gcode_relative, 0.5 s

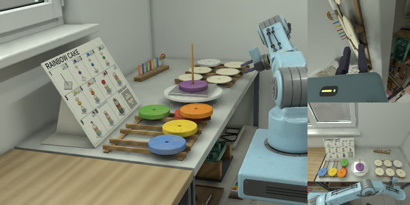R 319 -701 37, 89 -13 -44, -43 8 -90, 20. Base. Camera -21 1301 570, 35 -88 -31, -94 -35 -5

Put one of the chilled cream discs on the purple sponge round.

G91 G1 X37.1 Y-5.8 Z-6.2
